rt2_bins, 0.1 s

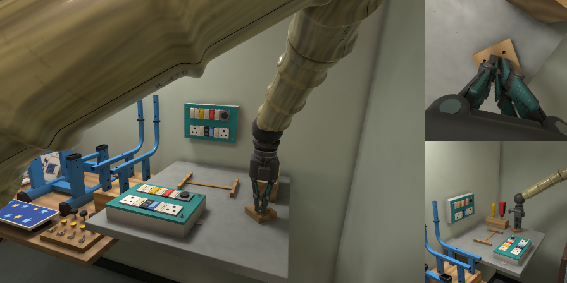R 718 -403 45, 0 0 -100, 32 -95 0, 8. Base. Camera 104 -576 394, 84 48 -25, 50 -87 3

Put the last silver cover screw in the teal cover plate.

0 123 136 139 128 128 134 243 128 128 128
